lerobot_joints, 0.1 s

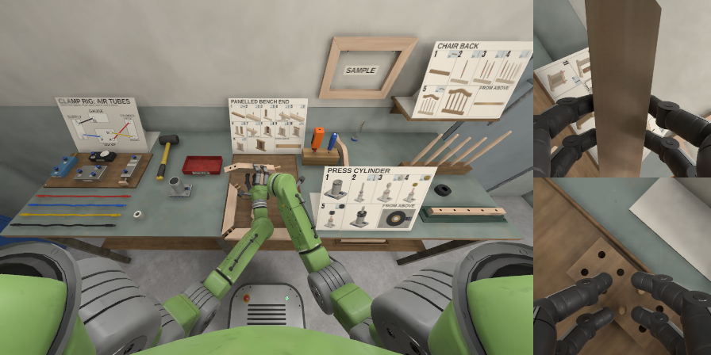R joints -24 -14 42 80 115 123 -69, 492 -120 67, 28 -29 -92, -72 -70 0, 16, tips 19 -16 146, 18 16 147, -18 16 147, -18 -16 147. L joints -34 -11 17 77 56 52 64, 591 49 166, 98 13 15, -6 -53 84, 37, tips 19 25 146, 18 -28 146, -18 -27 146, -18 25 145. Torso joints 762. Base. Head 0 54. Camera 105 0 780, 59 0 -81, 0 -100 0
{"right_j1.pos": -23.8, "right_j2.pos": -14.0, "right_j3.pos": 42.4, "right_j4.pos": 80.3, "right_j5.pos": 115.0, "right_j6.pos": 122.9, "right_j7.pos": -68.6, "right_grip.pos": 13, "right_thumb_x.pos": 18.5, "right_thumb_y.pos": -16.0, "right_thumb_z.pos": 146.4, "right_index_x.pos": 18.4, "right_index_y.pos": 16.2, "right_index_z.pos": 146.6, "right_middle_x.pos": -18.4, "right_middle_y.pos": 16.1, "right_middle_z.pos": 146.7, "right_ring_x.pos": -18.4, "right_ring_y.pos": -16.0, "right_ring_z.pos": 146.5, "left_j1.pos": -34.3, "left_j2.pos": -11.1, "left_j3.pos": 17.0, "left_j4.pos": 77.4, "left_j5.pos": 56.5, "left_j6.pos": 51.7, "left_j7.pos": 64.2, "left_grip.pos": 29, "left_thumb_x.pos": 18.9, "left_thumb_y.pos": 25.2, "left_thumb_z.pos": 145.8, "left_index_x.pos": 18.4, "left_index_y.pos": -27.5, "left_index_z.pos": 145.9, "left_middle_x.pos": -18.4, "left_middle_y.pos": -27.5, "left_middle_z.pos": 146.2, "left_ring_x.pos": -18.4, "left_ring_y.pos": 25.3, "left_ring_z.pos": 145.2, "t1.pos": 762.4, "forward.pos": 0.0, "left.pos": 0.0, "turn_left.pos": 0.0, "pan.pos": 0.1, "tilt.pos": 54.1}

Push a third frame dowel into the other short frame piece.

{"right_j1.pos": -23.8, "right_j2.pos": -13.6, "right_j3.pos": 40.4, "right_j4.pos": 80.0, "right_j5.pos": 116.6, "right_j6.pos": 120.2, "right_j7.pos": -66.3, "right_grip.pos": 13, "right_thumb_x.pos": 18.5, "right_thumb_y.pos": -16.0, "right_thumb_z.pos": 146.4, "right_index_x.pos": 18.4, "right_index_y.pos": 16.3, "right_index_z.pos": 146.5, "right_middle_x.pos": -18.4, "right_middle_y.pos": 16.5, "right_middle_z.pos": 146.5, "right_ring_x.pos": -18.4, "right_ring_y.pos": -15.9, "right_ring_z.pos": 146.5, "left_j1.pos": -34.3, "left_j2.pos": -11.1, "left_j3.pos": 17.0, "left_j4.pos": 77.4, "left_j5.pos": 56.4, "left_j6.pos": 51.7, "left_j7.pos": 64.2, "left_grip.pos": 17, "left_thumb_x.pos": 18.8, "left_thumb_y.pos": -9.7, "left_thumb_z.pos": 128.8, "left_index_x.pos": 18.4, "left_index_y.pos": 22.1, "left_index_z.pos": 117.5, "left_middle_x.pos": -18.4, "left_middle_y.pos": 22.5, "left_middle_z.pos": 118.2, "left_ring_x.pos": -17.9, "left_ring_y.pos": -21.5, "left_ring_z.pos": 117.0, "t1.pos": 762.4, "forward.pos": 0.0, "left.pos": 0.0, "turn_left.pos": 0.0, "pan.pos": 0.1, "tilt.pos": 54.1}
